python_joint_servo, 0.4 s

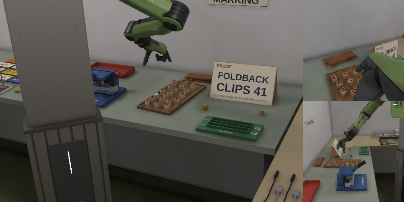R joints -38 56 122 -82 139, 295 -459 168, 36 -4 -93, -9 -100 1, 72, tips 15 -12 123, 15 106 124, 6 44 74, -10 40 66. Torso joints 871. Base. Camera -1528 15 813, 89 -21 -41, -26 -96 -6
arm.servo_j([-0.664, 0.969, 2.133, -1.438, 2.422])
arm.gripper.move(0.072)
arm.move_thumb(0.015, -0.012, 0.123)
arm.move_index(0.015, 0.106, 0.124)
arm.move_middle(0.006, 0.044, 0.074)
arm.move_ring(-0.010, 0.040, 0.066)
torso.move(0.871)
base.move(0.000, 0.000, 0.000)

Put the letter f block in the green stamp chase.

arm.servo_j([-0.668, 0.979, 2.142, -1.446, 2.430])
arm.move_index(0.016, 0.106, 0.124)
torso.move(0.843)
